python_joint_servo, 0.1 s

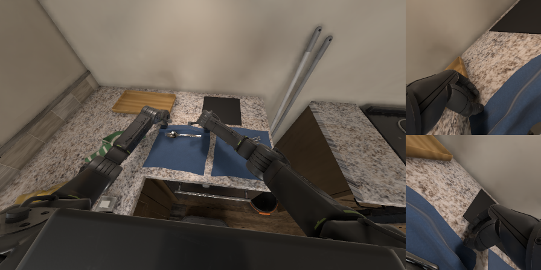R joints 50 -3 -65 51 8 -58 60, 633 46 929, 7 0 -100, 100 0 7, 17, tips 13 22 105, 18 52 105, 3 52 105, -11 52 102, -23 54 92. L joints 32 29 -30 72 25 -51 20, 637 272 929, 7 0 -100, -100 0 -7, 19, tips 13 -21 105, 18 -52 106, 4 -52 106, -10 -52 102, -23 -54 92. Torso joints 880. Base. Head 6 54. Camera 127 9 1540, 58 6 -81, 10 -100 0
right.servo_j([0.880, -0.055, -1.130, 0.889, 0.144, -1.009, 1.050])
right.gripper.move(0.017)
right.move_thumb(0.013, 0.022, 0.105)
right.move_index(0.018, 0.052, 0.105)
right.move_middle(0.003, 0.052, 0.105)
right.move_ring(-0.011, 0.052, 0.102)
right.move_little(-0.023, 0.054, 0.092)
left.servo_j([0.563, 0.498, -0.527, 1.250, 0.434, -0.893, 0.357])
left.gripper.move(0.019)
left.move_thumb(0.013, -0.021, 0.105)
left.move_index(0.018, -0.052, 0.106)
left.move_middle(0.004, -0.052, 0.106)
left.move_ring(-0.010, -0.052, 0.102)
left.move_little(-0.023, -0.054, 0.092)
torso.move(0.880)
base.move(0.000, 0.000, 0.000)
head.move(0.100, 0.948)

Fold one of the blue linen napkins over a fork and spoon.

right.servo_j([0.885, -0.031, -1.161, 0.944, 0.195, -1.061, 1.055])
right.gripper.move(0.026)
right.move_thumb(0.013, 0.017, 0.105)
right.move_index(0.018, 0.053, 0.105)
right.move_middle(0.003, 0.054, 0.105)
right.move_ring(-0.011, 0.054, 0.102)
right.move_little(-0.023, 0.055, 0.092)
left.servo_j([0.537, 0.518, -0.524, 1.306, 0.437, -0.938, 0.374])
left.gripper.move(0.026)
left.move_thumb(0.013, -0.017, 0.105)
left.move_index(0.018, -0.054, 0.106)
left.move_middle(0.004, -0.053, 0.106)
left.move_ring(-0.010, -0.054, 0.102)
left.move_little(-0.023, -0.055, 0.092)
